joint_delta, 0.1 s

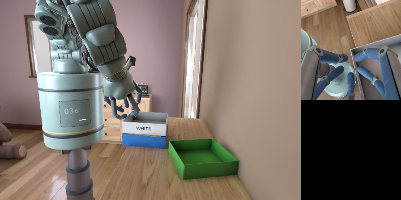R joints 29 21 -23 12 47 34 17, 375 162 95, -60 38 -70, 72 -11 -68, 27, tips 0 -20 192, 19 -6 192, 12 16 192, -12 16 192, -19 -6 191. Torso joints 372. Camera 957 -36 260, -88 43 -20, 44 90 2

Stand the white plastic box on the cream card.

R503486510502503515489507t500495500i505498500m503505500r497504500l495498500
